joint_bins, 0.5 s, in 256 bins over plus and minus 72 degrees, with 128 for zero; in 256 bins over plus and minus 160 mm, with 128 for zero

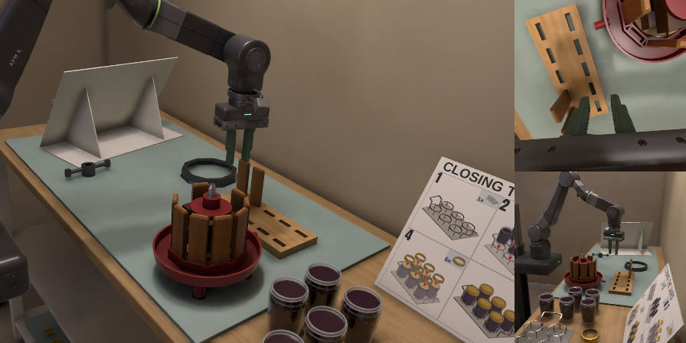R joints 12 43 68 0 70 89, 607 -184 192, -1 0 -100, -98 19 1, 28. Torso joints 520. Base. Camera -44 -929 600, 63 66 -40, 75 -66 10

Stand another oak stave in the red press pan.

121 151 99 128 135 117 64 128 128 128 128
